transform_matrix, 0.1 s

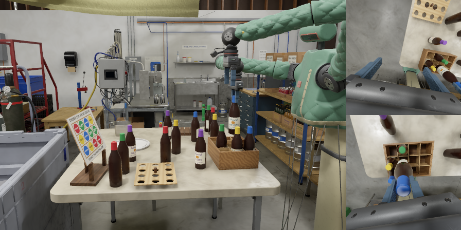R 598 43 399, 1 0 -100, 22 -98 0, 33. L 726 419 545, 0 0 -100, 0 -100 0, 110. Base. Camera 1053 1753 667, -4 -98 -20, -100 4 -1
right matrix: 0.976 0.216 0.006 0.598 0.216 -0.976 0.003 0.043 0.006 -0.002 -1.000 0.399; gripper: 0.033
left matrix: 1.000 0.000 -0.001 0.726 0.000 -1.000 -0.001 0.419 -0.001 0.001 -1.000 0.545; gripper: 0.110
base: 0.000 0.000 0.000

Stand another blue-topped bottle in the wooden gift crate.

right matrix: 0.977 0.215 0.006 0.598 0.215 -0.977 0.000 0.043 0.005 0.001 -1.000 0.381; gripper: 0.000
left matrix: 1.000 0.000 -0.001 0.727 0.000 -1.000 -0.001 0.418 -0.001 0.001 -1.000 0.545
